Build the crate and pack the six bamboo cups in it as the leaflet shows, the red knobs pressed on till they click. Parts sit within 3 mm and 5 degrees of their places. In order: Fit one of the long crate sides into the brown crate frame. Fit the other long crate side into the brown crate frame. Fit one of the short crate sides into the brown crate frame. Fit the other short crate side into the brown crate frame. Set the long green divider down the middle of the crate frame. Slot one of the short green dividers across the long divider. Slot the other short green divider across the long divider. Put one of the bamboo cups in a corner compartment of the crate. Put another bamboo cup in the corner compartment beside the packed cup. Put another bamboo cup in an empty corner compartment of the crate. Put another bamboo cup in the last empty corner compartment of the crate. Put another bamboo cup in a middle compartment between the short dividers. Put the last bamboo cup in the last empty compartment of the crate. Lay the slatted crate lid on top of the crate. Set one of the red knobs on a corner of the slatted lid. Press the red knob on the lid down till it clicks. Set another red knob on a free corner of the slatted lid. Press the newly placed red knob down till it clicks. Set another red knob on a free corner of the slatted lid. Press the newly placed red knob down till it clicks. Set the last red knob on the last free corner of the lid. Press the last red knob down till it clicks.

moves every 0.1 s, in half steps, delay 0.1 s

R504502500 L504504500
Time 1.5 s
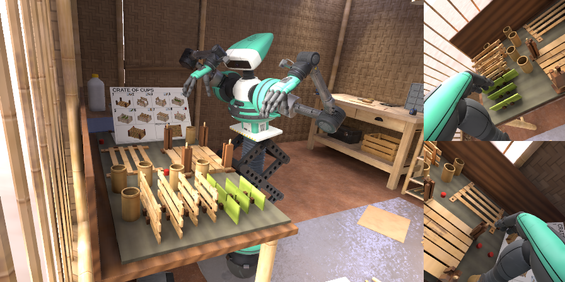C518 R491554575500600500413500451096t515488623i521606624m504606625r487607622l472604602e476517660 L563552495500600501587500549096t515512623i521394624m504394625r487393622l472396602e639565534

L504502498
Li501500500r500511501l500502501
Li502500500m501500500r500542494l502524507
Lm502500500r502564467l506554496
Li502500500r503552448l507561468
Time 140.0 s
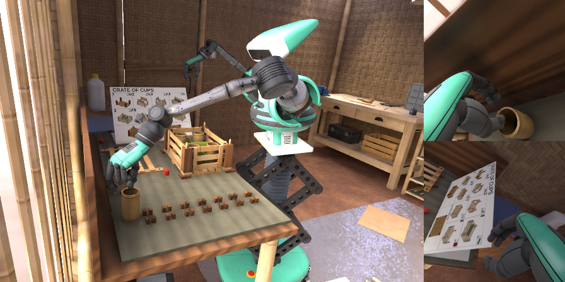C518 R477544650500600500401500486024t515527624i524567625m506566626r490540566l479539560e567539685 L447597422499600499577501563024t515473624i523434625m506434626r490460566l479461559e545518444

hold
L500504500
L500512500
L500520500
L502530500
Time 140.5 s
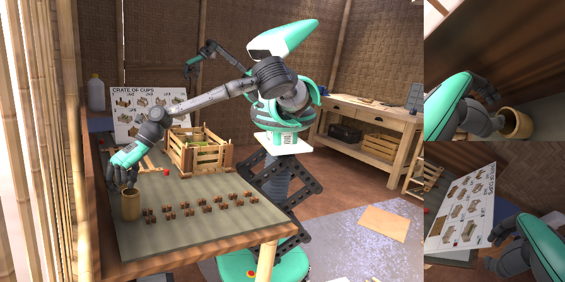C518 R477544650500600500401500486024t515527624i524567625m506566626r490540566l479539560e567539685 L447598422499600499577501564024t515473624i523434625m506434626r490460566l479461559e545518444

L500534500
L500530500
L500522500
L500512500
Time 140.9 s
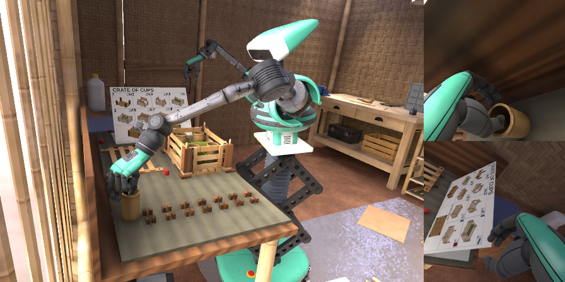C518 R477544650500600500401500486024t515527624i524567625m506566626r490540566l479539560e567539685 L447604422500600499577501563024t515473624i523434625m506434626r490460566l479461559e543520445

hold
hold
Lt501494500i498504500m498505500
Lt501491500i498508498m498504501
Lt501491500i499508498m498504501
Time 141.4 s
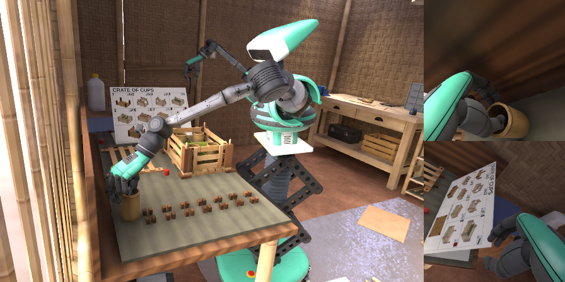C518 R477544650500600500401500486024t515527624i524567625m506566626r490540566l479539560e567539685 L447605422500600499577501563022t515472624i523435625m506435626r490460566l479461559e543521445

Lt501490499i499508497m499504500
Lt501490498i499507498m500505500
Li499507498m500505499
Lt501493498i500506498m500505499
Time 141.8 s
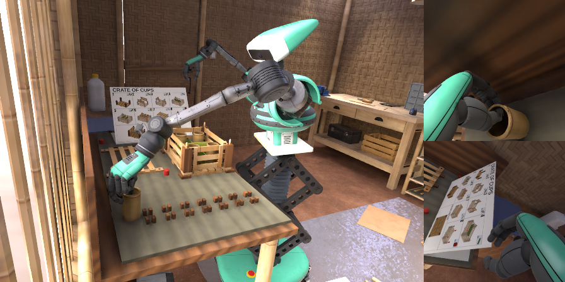C518 R477544650500600500401500486024t515527625i524567625m506566626r490540566l479539560e567539685 L447605422500600499577501563002t516460624i521444622m504440626r490460566l479461559e543521445

Lt501490497i500507497
Lt501487496
Lt501486495m500502499
Lt501484494m500503499
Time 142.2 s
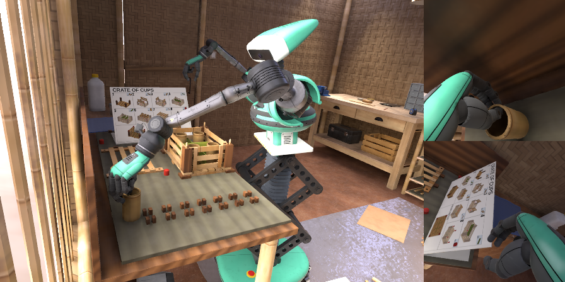C518 R477544650500600500401500486024t515527624i524567625m506566626r490540566l479539560e567539685 L447605422500600499577501563000t516458624i522445622m504444626r490460566l479461559e543521445

Lt501483493m501505499
L500500500
L500486502
L502464504
